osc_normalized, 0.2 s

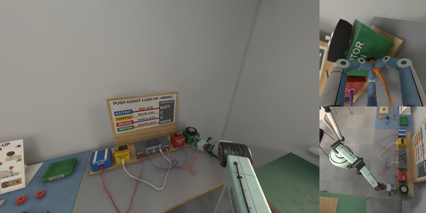R 692 -385 50, 92 0 -39, -39 0 -92, 7, tips 0 -8 128, 12 6 132, -13 5 132. Base. Head -19 23. Camera 60 179 739, 87 -30 -39, -33 -94 0

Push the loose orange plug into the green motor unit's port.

[0.022, 0.000, 0.002, 0.000, 0.000, 0.000, 1.00, 0.000, 0.000, 0.000, -0.004, -0.003, -0.007, 0.002, 0.002, -0.006, 0.000, 0.000, 0.000, 0.000, 0.000]
